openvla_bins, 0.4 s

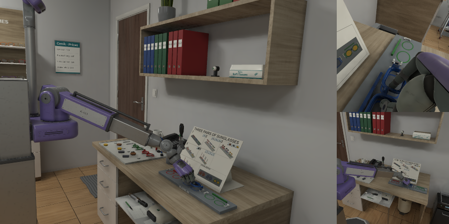R 124 370 1375, 32 87 37, 54 15 -83, 5, tips 16 29 122, 15 66 123, 7 33 78, -8 30 71, -18 31 63. Base. Camera 618, 4 -99 -15

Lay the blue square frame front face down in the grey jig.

128 138 127 127 123 125 0 128 128 128 128 128 128 128 128 128 128 128 128 128 128 128 128 128 128
